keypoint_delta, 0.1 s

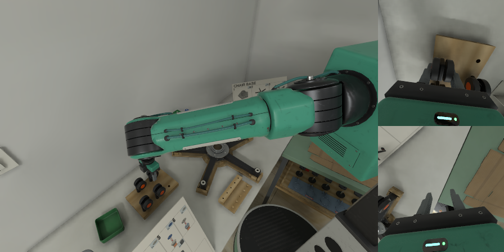R 596 684 834, 1 100 0, 99 -1 -17, 47. L -240 793 534, -5 100 -6, 75 0 -66, 42. Base. Camera 852, -3 65 76, 100 5 0

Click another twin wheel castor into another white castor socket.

R500500500 L501483501493500507508500494 B500500500
